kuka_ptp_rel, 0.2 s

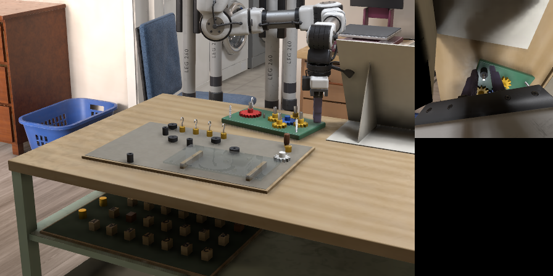R joints -104 95 89 101 85 90 78, 545 411 35, 0 0 -100, 97 25 0, 27. Torso joints 606. Base. Camera 2374 796 604, -88 -34 -32, -36 93 -1

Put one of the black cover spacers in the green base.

PTP_REL {A1 -0.01, A2 0.06, A3 -0.07, A4 0.00, A5 -0.06, A6 0.05, A7 0.01}
GRIP(28.3)
